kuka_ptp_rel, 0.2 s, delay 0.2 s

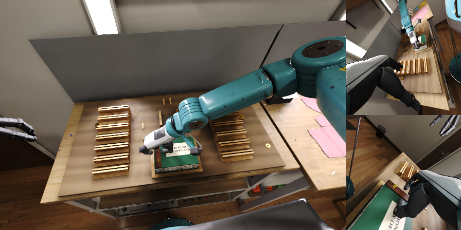R joints 90 28 -119 109 68 -24 8, 375 -12 862, 1 2 -100, 12 99 2, 19, tips 17 23 106, 17 70 107, 6 44 70. L joints 58 95 -50 124 114 -58 -36, 361 330 1055, 0 0 -100, -49 87 0, 96, tips 15 12 123, 21 -106 124, 4 -106 125. Torso joints 335. Base. Head -12 52. Camera 132 -15 1384, 60 -13 -79, -20 -98 0

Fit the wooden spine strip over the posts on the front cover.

R: PTP_REL {A1 0.68, A2 0.36, A3 0.24, A4 0.83, A5 0.38, A6 -0.47, A7 0.14}
R: GRIP(20.1)
R: SET_middle({middle_x 0.0, middle_y -0.2, middle_z 1.1})
L: PTP_REL {A1 -0.01, A2 0.05, A3 -0.02, A4 0.02, A5 0.03, A6 0.03, A7 -0.04}
